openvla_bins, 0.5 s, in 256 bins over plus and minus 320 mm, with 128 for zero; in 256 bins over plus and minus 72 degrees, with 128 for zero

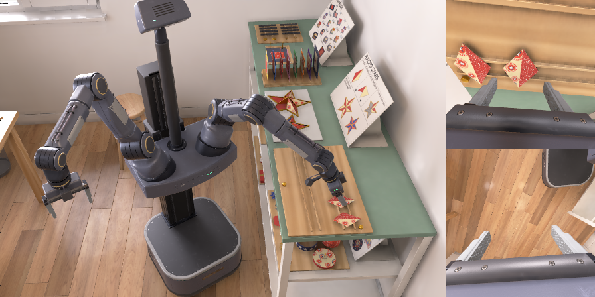R -503 193 1374, 3 73 69, 86 -37 35, 110. L 479 185 1677, 48 63 61, -3 -68 73, 82. Base. Camera 1355, -3 -73 -68

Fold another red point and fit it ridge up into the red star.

128 128 128 128 128 128 255 128 136 135 128 128 128 191 128 128 128
